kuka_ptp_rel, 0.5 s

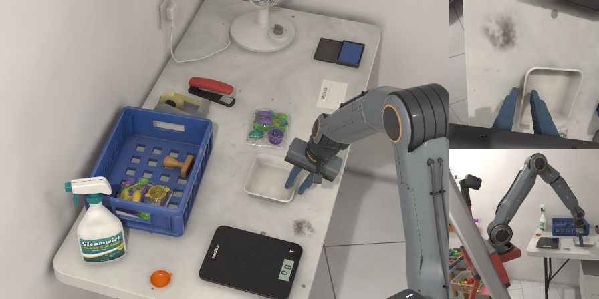R joints 10 29 113 22 22 16, 685 -70 772, 31 9 -95, 68 68 29, 26. Torso joints 507. Camera -367 701 2219, 62 -33 -71, -46 -89 1

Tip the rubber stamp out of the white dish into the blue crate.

PTP_REL {A1 2.41, A2 -9.33, A3 0.01, A4 -4.47, A5 9.10, A6 3.15}
GRIP(65.7)
